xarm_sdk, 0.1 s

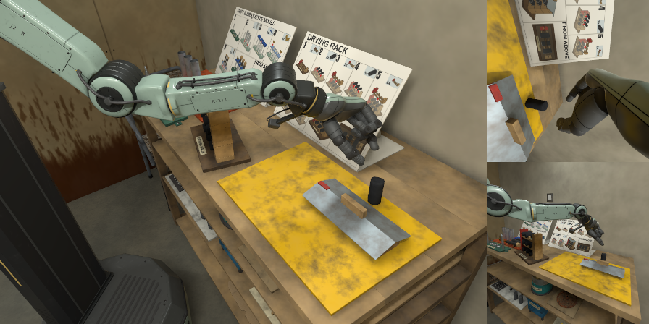R 871 143 162, 62 -34 -71, 47 88 -1, 28, tips 20 23 148, 20 89 150, 8 52 90, -13 49 80. Base. Camera 807 -545 656, -25 75 -61, 96 25 -9
arm.set_servo_cartesian([871.2, 143.0, 161.9, -179.5, 45.0, 152.1])
arm.set_gripper_position(208)
arm.move_thumb(19.7, 23.2, 148.2)
arm.move_index(20.0, 89.0, 150.0)
arm.move_middle(8.3, 52.1, 89.8)
arm.move_ring(-13.5, 48.6, 79.7)
base.move(0.0, 0.0, 0.0)

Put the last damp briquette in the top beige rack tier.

arm.set_servo_cartesian([871.0, 143.1, 161.8, -179.5, 45.0, 152.1])
arm.set_gripper_position(209)
arm.move_thumb(19.8, 23.0, 148.2)
arm.move_middle(8.3, 52.1, 89.9)
arm.move_ring(-13.6, 49.1, 79.3)
base.move(10.0, 0.0, -0.1)
